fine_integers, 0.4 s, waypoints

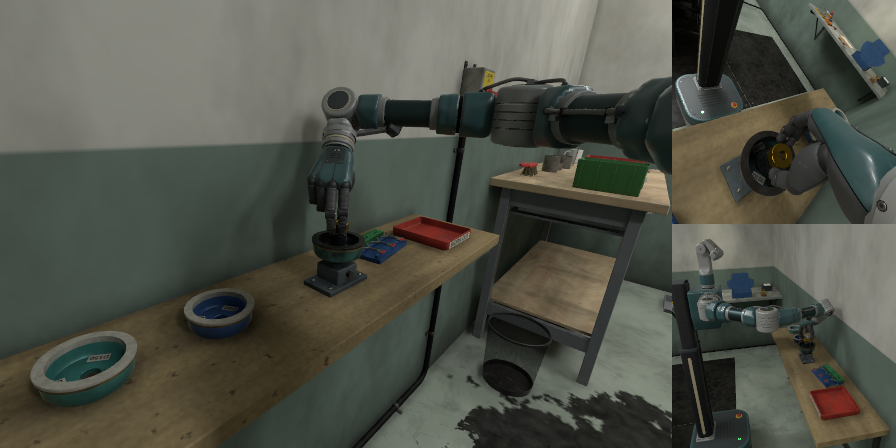R 565 -200 970, -2 -1 -100, -56 83 0, 36, tips 14 21 124, 24 72 125, 6 72 125, -10 42 59, -22 41 54. Base. Camera 166 260 1165, 63 -71 -31, -74 -67 5
56488,-19989,97016,9087,-29845,114,3635,1432,2089,12421,2386,7226,12507,602,7222,12478,-1002,4199,5922,-2198,4067,5363,0,0,0

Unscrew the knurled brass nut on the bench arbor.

56510,-20093,96838,93,-31245,222,3633,1377,2094,12424,2387,7176,12506,599,7230,12475,-999,4003,6459,-2072,3881,5767,17,-2,1
